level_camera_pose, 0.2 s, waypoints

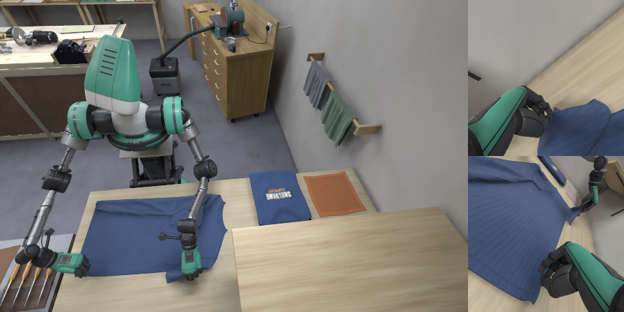R -631 1084 264, 1 99 -12, 99 1 12, 0, tips 14 41 122, 24 56 126, 3 55 125, -13 56 122, -28 57 109. L -161 1049 241, 1 100 -8, -12 8 99, 0, tips 18 -47 121, 22 -60 126, 4 -52 124, -13 -50 122, -28 -52 109. Base. Camera 1126, 2 77 64, 100 -2 0
R342771316501599488599501512000t500500500i500500500m500500500r500500500l500500500 L460762310501600492488508599000t500500500i500500500m500500500r500500500l500500500 B500500500

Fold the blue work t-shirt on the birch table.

R343771316501600495599499512018t501490503i498506499m501507500r500506500l500508500 Lt501481490i498519493m500504498l500499500
